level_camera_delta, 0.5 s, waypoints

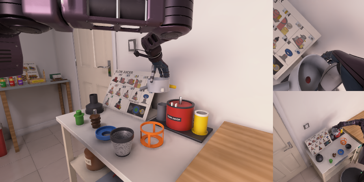R 104 121 706, -1 100 0, 59 0 81, 81, tips 13 -20 98, 18 99 99, 3 98 101, -10 95 99, -24 89 85. Base. Camera 367, 0 24 97, 100 2 0

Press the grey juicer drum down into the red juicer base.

R548494492500541500500t497507502i499488504m500493502r501493502l500500500 B500500500
